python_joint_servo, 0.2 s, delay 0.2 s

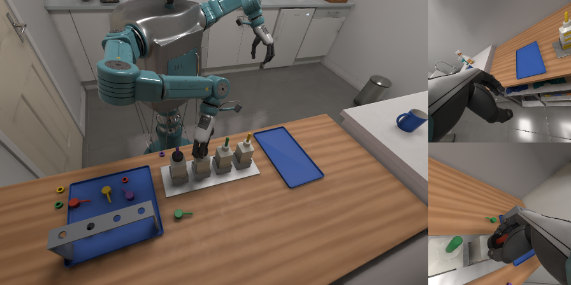R joints 110 44 -110 111 73 -106 143, 472 -296 154, -1 0 -100, 20 -98 0, 31, tips 15 23 124, 24 69 125, 7 69 125. L joints 143 66 -114 140 80 -76 74, 402 238 278, 0 0 -100, -100 1 0, 46, tips 15 -16 124, 23 -77 125, 6 -77 126. Torso joints 311. Base. Camera 719 -676 710, -32 59 -75, 82 57 10
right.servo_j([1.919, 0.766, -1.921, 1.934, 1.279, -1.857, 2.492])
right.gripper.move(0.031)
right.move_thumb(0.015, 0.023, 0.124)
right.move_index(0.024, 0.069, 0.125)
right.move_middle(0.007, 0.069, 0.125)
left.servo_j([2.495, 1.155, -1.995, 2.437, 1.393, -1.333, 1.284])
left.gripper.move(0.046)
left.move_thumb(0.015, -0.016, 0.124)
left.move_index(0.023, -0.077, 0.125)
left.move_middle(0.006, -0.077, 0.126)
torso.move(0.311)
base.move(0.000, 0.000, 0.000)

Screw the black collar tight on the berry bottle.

right.servo_j([2.027, 0.610, -2.107, 1.704, 1.611, -1.827, 2.823])
right.gripper.move(0.032)
right.move_thumb(0.015, 0.022, 0.124)
right.move_index(0.024, 0.070, 0.125)
right.move_middle(0.007, 0.070, 0.125)
left.servo_j([2.495, 1.156, -1.996, 2.438, 1.393, -1.332, 1.284])
left.gripper.move(0.045)
